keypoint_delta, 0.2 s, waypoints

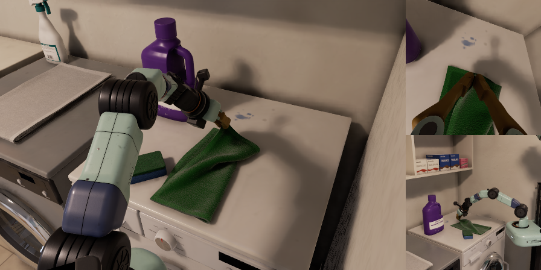R 31 496 693, 51 73 46, 78 -16 -61, 2. Camera 567, -3 61 79, 100 4 0

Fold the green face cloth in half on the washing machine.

R495514510504499498497501503
